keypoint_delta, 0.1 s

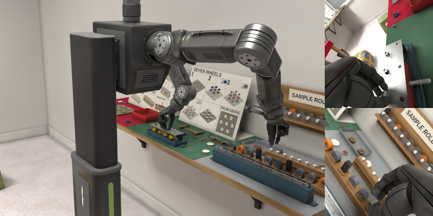R 397 489 1331, 0 100 0, 60 0 80, 16, tips 12 25 104, 20 54 105, 5 54 106, -8 33 55, -18 33 50. L 24 572 1745, 0 100 0, 92 0 -39, 7, tips 11 -27 104, 20 -47 105, 5 -46 105, -9 -36 48, -18 -35 43. Base. Camera 640, 0 27 96, 100 -1 0

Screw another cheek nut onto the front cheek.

R500500500497500496503500503t500500500i500500500m500500500r500500500l500500500 L496488505507500500492500502t500504499i500493500m500493500r500501500l500500500 B500500500
